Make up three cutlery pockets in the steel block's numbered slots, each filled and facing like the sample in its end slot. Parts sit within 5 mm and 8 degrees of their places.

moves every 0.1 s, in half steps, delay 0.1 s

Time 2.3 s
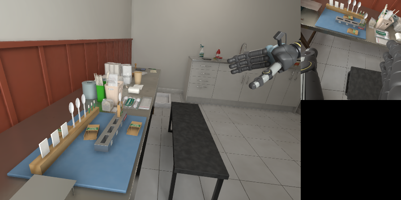C522 R596528406417555513501480598152t500408676i530590678m500590678r470590678e685407322

hold
Ri500503499r500503499
Ri500513494r500513494
Ri500520490r500520490
Ri500528483r500528483
Ri500522485r500522485
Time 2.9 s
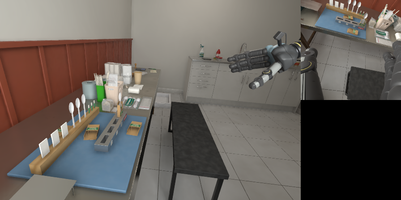C522 R596528406417555513501480598152t500408676i530610668m500590678r470610668e685407322

Ri500512491r500512491
Ri500506495r500506495
Ri500503497r500503497
hold
R500498500i500503498r500503498
R500490500i500504496r500504496e500490500
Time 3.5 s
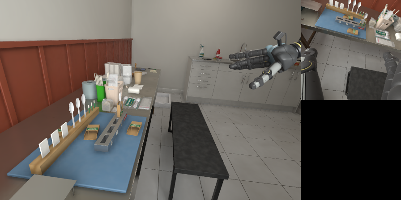C522 R596528406417555513501480598152t500407676i530622660m500590678r470622660e685407322

R500478500i500503497r500503497e500478500
R500468500i500501499r500501499e499466502
R500460500e500460500
R500452500e502456497
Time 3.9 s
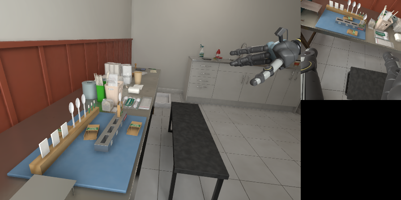C522 R596523406417555513501480598152t500407676i530625657m500590678r470625657e685402322

R500444500e504456491
R500448500e503456492
R500454500e501456498
R500458500e499456502
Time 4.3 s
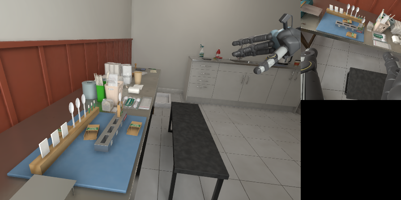C522 R596512406418555513501480598152t500407676i530625657m500590678r470625657e686392321

R500458500e499456502
R500458500e499456502
R500458500e499456502
R500456500e500456500
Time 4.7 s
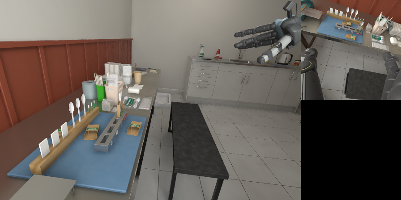C522 R596503406417555513501480598152t500407676i530625657m500590678r470625657e685383321

R500456500e500456500
R500456500e500456500
R500458500e501456503
R500458500e501456503
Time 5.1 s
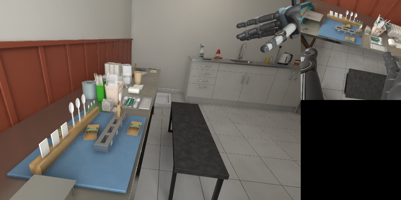C522 R596494406418555513501480598152t500407676i530625657m500590678r470625657e685374321

R500456500e500456500
R500456500e500456500
R500456500e500456500
R500456500e500456500
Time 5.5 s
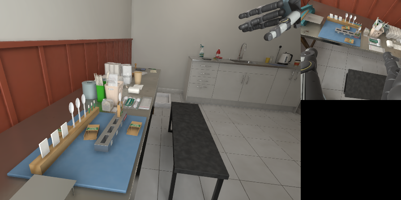C522 R596485406417555513501480598152t500407676i530625657m500590678r470625657e686365321

R502456501e500456500
R500458500e499456502
R500458500e499456502
R500460500e498456503
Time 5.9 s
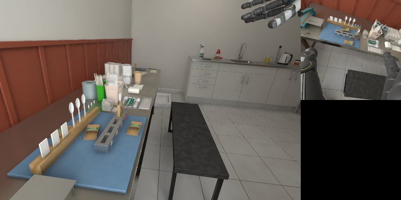C522 R596476406417555513501480598152t500407676i530625657m500590678r470625657e685356321

R500466500e496456509
R500478500e496468509
R500490500e498484506
hold
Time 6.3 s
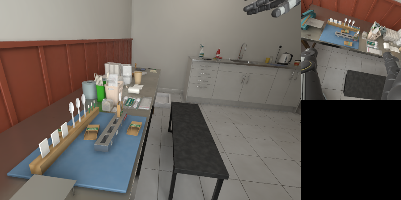C522 R596470406418555513501480598152t500407676i530625657m500590678r470625657e685349323

hold
hold
hold
R480514491502496497500t500501500
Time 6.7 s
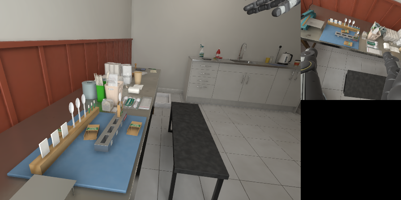C522 R596470406417555513501480598152t500407676i530625657m500590678r470625657e685349323

R458532481506492492500t500504500m500496500
R433552471510488485500t500507500m500493500
R419564466514484480500t500509500m500490500
R412570459516480477500t500510500m500490500
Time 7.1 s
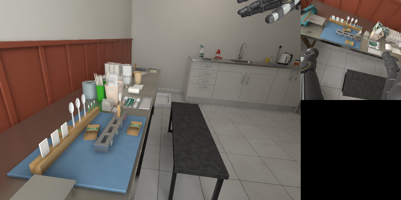C522 R587478402421560510493475597148t500413676i530625657m500584679r470625657e679350329

R409572459517476475500t500510499m500490499
R409572459515474474500t500508499m500490499
R411572461515472474500t500507500m500489500
R411572461515468474500t500506500m500489500
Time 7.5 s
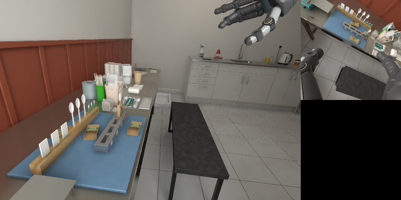C522 R566495392433574504468467589121t500425676i530625657m500569678r470625657e666353341

R413570460515468474500t500507500m500489500
R423560464513470477500t500508500m500489500
R435550470511474481500t500508499m500489500
R444544476508476481500t500508499m500488500
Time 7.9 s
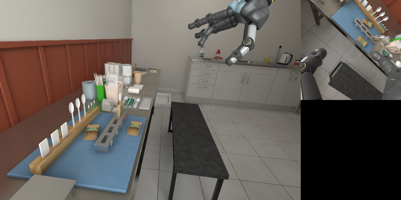C522 R552507385444583499447466577103t500432676i530625657m500558678r470625657e650359350

R444544476507476483500t500509500m500488500
R442546475507476483500t500509500m500488500e428532509
R443546473507476483500t500509500m500489500e430536513
R439550473507472483500t500509500m500488500e424542516
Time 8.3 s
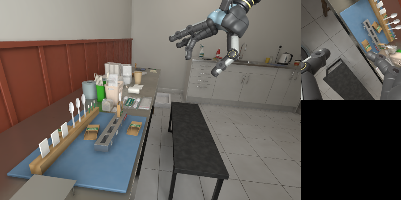C522 R539518379457590494428471563076t500442676i530625657m500542678r470625657e634366351

R429556469505468482500t500509500m500488500e409552505
R420564465505464479500t500510500m500488500e394564495
R412570462503462478500t500511500m500488500e385574487
R411572461502460480500t500512500m500488500e385584487
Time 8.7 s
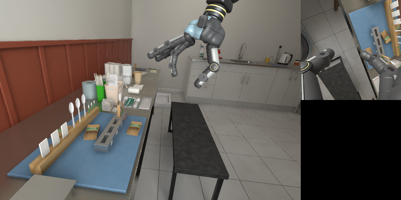C522 R526529373471595489413479545055t500451676i530625657m500530678r470625657e613379351

R411574461501462481500t500512500m500489500
R411572461500464483500t500512500m500495500
R412572462499466484500t500512500m500496500
R414570463496470488500t500512500
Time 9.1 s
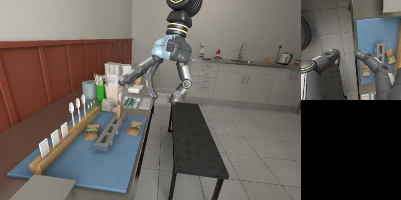C522 R507544364489598483402493519031t500465676i530625657m500519678r470625657e591399348

R417568462495474489500t500512500
R425560468497478491500t500503499m500497499
R445548474499484494500t500509497i500496503m500485494r500496503
R465530483498490499500t500502500i500501500m500501500r500501500
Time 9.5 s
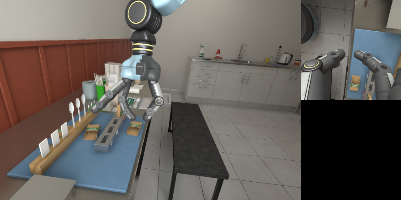C522 R491558357502598480400502501018t500475676i530624657m500516678r470625657e578421347

R487510494t500503501i500501499m500504502r500501499
Rt500502501m500508503
R500498500t500502499i500501500m500497499r500501500
Rt500511496i500495504m500482492r500495504
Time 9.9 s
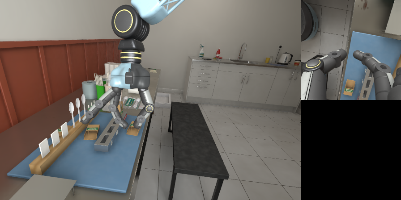C522 R489561355503598479400502498014t500479676i530624657m500516678r470624657e576423347

Rt500502500i500500501m500501500r500500501 B501500500
Ri500501499r500501499 B507500498
Rt500497502 B516500496
B526500494
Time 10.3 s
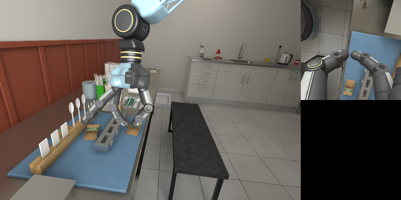C522 R487560356502598479400502499009t500482675i530624658m500514677r470624658e574423348

B535500491
B543500489
B551499487
B558499486
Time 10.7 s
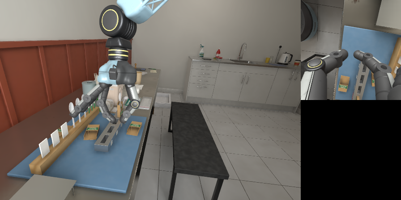C522 R473560365501598479400502501012t500481676i530624657m500516678r470624657e558423356

B563499485
B567499485
B571499483
B573499483
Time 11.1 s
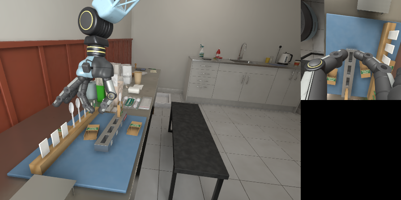C522 R450560382501598479400502506012t500481676i530624657m500516678r470624657e534423369

B573499482
B572499482
B570499483
B567499484
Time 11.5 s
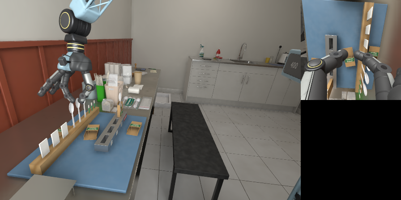C522 R425560401500598479401502511012t500481676i530624657m500517678r470624657e508423384

B562499485
B556499487
B548499489
B540499491
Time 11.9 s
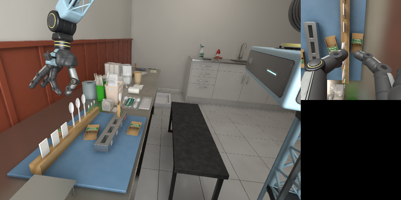C522 R404561419499598479401502515012t500481676i530624657m500517678r470624657e488423398

B532500493
B523500495
B513500497
hold
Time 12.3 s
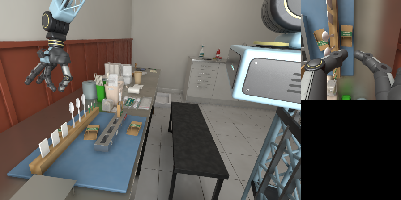C522 R395561427499598479401502517012t500481676i530624657m500517678r470624657e479423403

hold
hold
hold
R493524500
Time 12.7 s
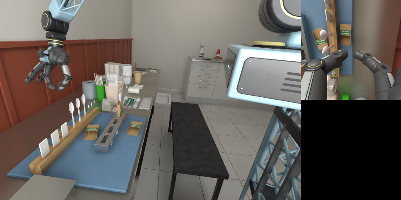C522 R395560428498598479401502517012t500481676i530624657m500517678r470624657e479423404

R487550498
R483582496
R486600495
R493610495
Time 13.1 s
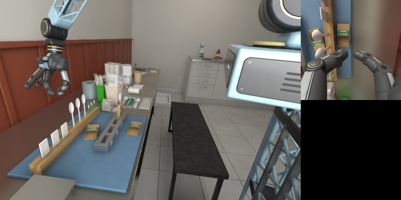C522 R392572427499598479401502517012t500481676i530625657m500517678r470625657e475435405

R499612494
R508610496
R515600496
R519574496
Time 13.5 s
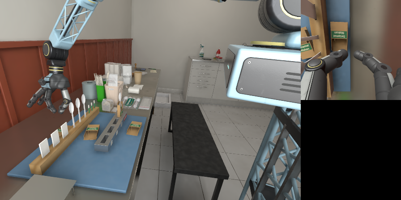C522 R392595426499598479401503517012t500481676i530625657m500517678r470625657e471451407

R518548498
R513522499
hold
R500500500
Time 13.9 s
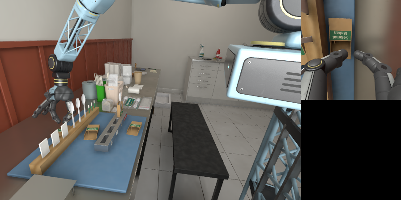C522 R395604426498598479401502517012t500481676i530625657m500517678r470625657e471454408

hold
R500502500
R500510500
R500522500
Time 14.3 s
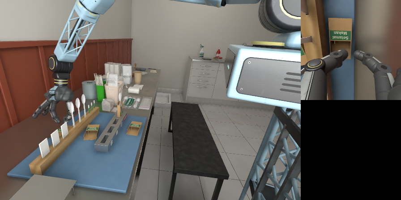C522 R395605426498598479401502517012t500481676i530625657m500517678r470625657e471455408

R500528500498502499500
R500526500
R500518500500500500500
R500512500
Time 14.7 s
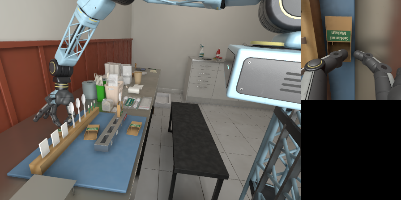C522 R395610426499598479402503518012t500481675i530625657m500517678r470625657e471460409

hold
hold
Rt500502500m500497500
R500504500t500504500m500496500
Rm500496500
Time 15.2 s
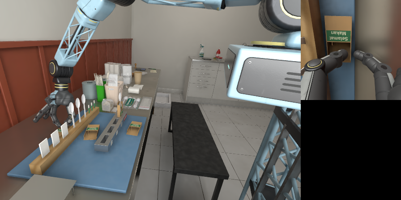C522 R395610426499598479402503517011t500482675i530625657m500515678r470625657e470460408

R500504500m500496500
Rt500504500m500496500
Rm500496500
Rt500503501m500496500
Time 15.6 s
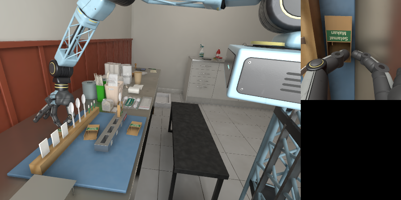C522 R395610426499598479402503517002t500486675i530625657m500511678r470625657e470460408

Rt500503501m500501500
Rt500499500m500498499
Rt500502498i500496504m500493497r500496504
Ri500493506r500493506
R500500500t500503499
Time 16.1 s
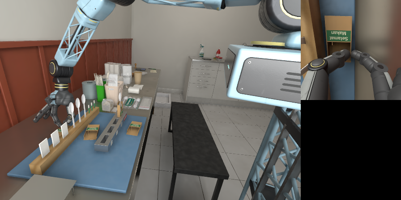C522 R395610426499598479402503517000t500487675i530622660m500509678r470622660e470460408

R498476499i500493506m500495498r500493506
R496446499i500492506r500492506
R489408502
R486382503t500502500i500499501m500497499r500499501
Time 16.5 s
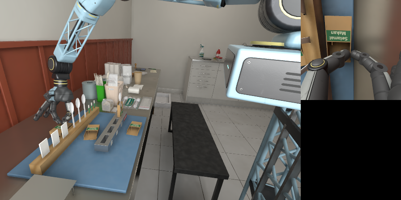C522 R394600426498598479402502517000t500487675i530612667m500509678r470612667e471452408

R488366504i500499500r500499500
R501362503t500502499i500500499r500500499e521400480
R519366504i500501499r500501499
R537372503500498500500t500503499i500499501m500496499r500499501
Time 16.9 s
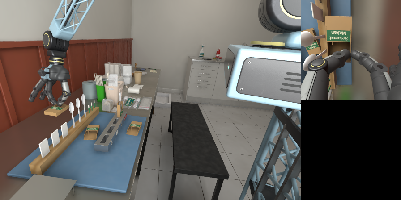C522 R394573427498598479402502517000t500487675i530612667m500509678r470612667e476431405

R552394502503490509500i500497502m500495498r500497502
R558416501504482519500m500494498
R559436502507474529500t500503499i500497502r500497502
R555448501510468536500i500497502r500497502
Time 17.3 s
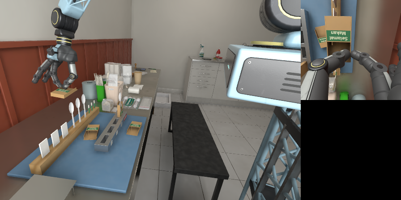C522 R405554427487598482401488506000t500487675i530609669m500509678r470609669e491407407

R552458499513466538500i500497502r500497502e590422538
R544468499513468533500
R536476500514474529500
R533480501514476526500
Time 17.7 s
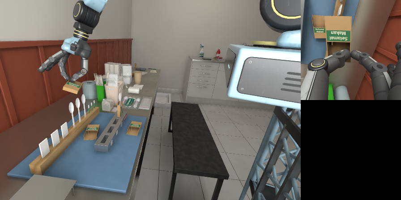C522 R413547427467593486408465482000t500487675i530607670m500509678r470607670e508394415

R533480501515478527500
R532480500516478526500
R532484500517478524500
R529486500517478524500
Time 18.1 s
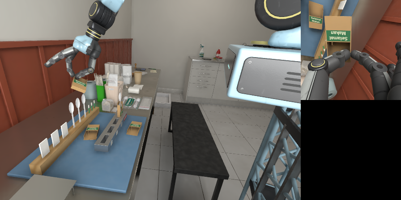C522 R420543427452587491420452463000t500487675i530607670m500509678r470606670e524391427

R532486500519480525500
R536484500522478527500
R537484499524478529500e584522565
R543482501531474533500e583524559
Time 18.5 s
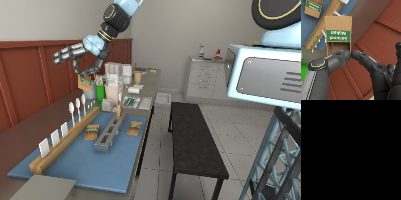C522 R427539428438578495437447443000t500487675i530606670m500509678r470606671e540394440

R550482498539472539500e583530559
R557480498545472541500e575532554
R560482500548476540500e560534546
R562488499551478540500e544538542
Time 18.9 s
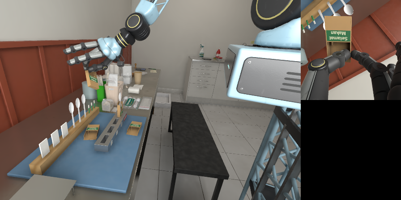C522 R437534428419558502465454418000t500487675i530606671m500509678r470606671e555398450

R564494498553480539500e541556550
R572500498557484537500e535574558
R579510501556490536500e530590562
R578532500547494530500e519604564
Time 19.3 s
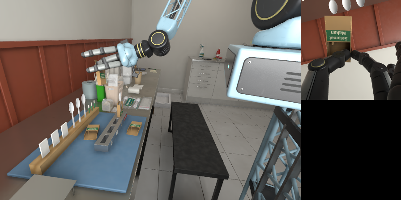C522 R451533428406532510484483403000t500487675i530606671m500509678r470606671e562411460

R570556500534496521500e519616561
R555586501521498512500e508628559
R542610502e499634550
R524624500e492638543
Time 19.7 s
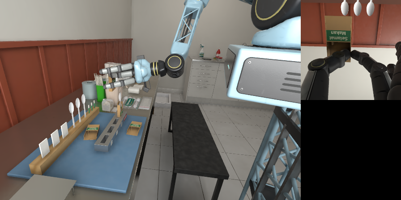C522 R463548428403520512487498401000t500487675i530606671m500509678r470606671e564436472

R516628499m500497499e492638533
R508626498i500501499r500502499e487634523
R506622499i500502498r500503498e484624513
R501604498i500503498e485600507
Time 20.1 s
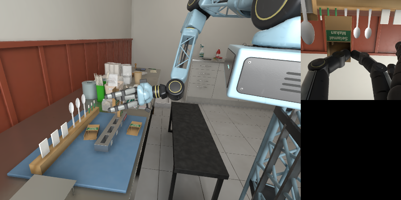C522 R465573428403520512487498401000t500487675i530607670m500509678r470608670e562463477

R501576498
R500540500
R501516498
hold
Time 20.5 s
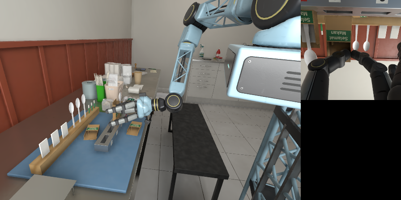C522 R465584428403520512487498401000t500487675i530609668m500509678r470609669e560474477

hold
R499500502
R499508502500502500500
R498516503
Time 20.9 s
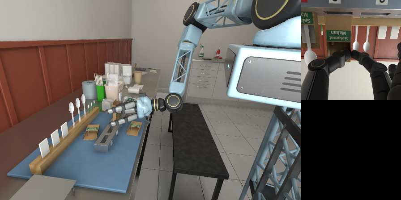C522 R465585428403520513487498401000t500487675i530609668m500509678r470609669e560474477

R499522502
R500526500
R501532498
R501534498e503534499
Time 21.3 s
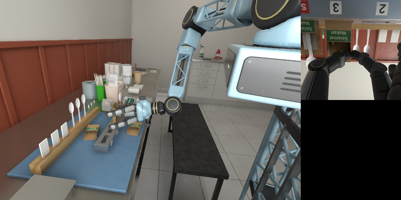C522 R465590429403520513486498401000t500487675i530609668m500509678r470609669e559479477

R501524498e503524499
hold
hold
hold
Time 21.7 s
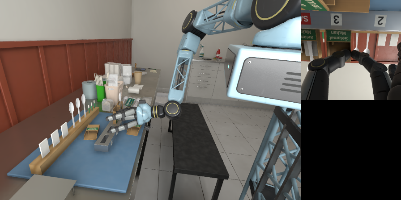C522 R465593428403520513486498401000t500487675i530609668m500509678r470609669e559482477

R500498500t500502499i500501500m500497499r500501499
Rt500501500i500501500m500499500r500501500
R500498500t500499500i500499500m500501500r500500501
R500498500r500499501
Rt500499500m500501500
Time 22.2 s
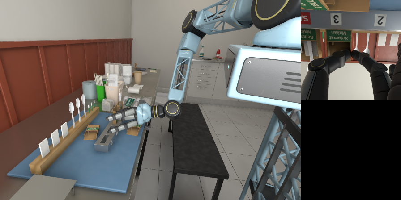C522 R465593429403520513486498401000t500486676i530609669m500510679r470611668e559482477

Rt500499500m500501500
Rt500497500i500501500m500503500r500498501
R503498499t500494500i500506497m500507500r500509494
R517486497t500495500i500510493r500512492
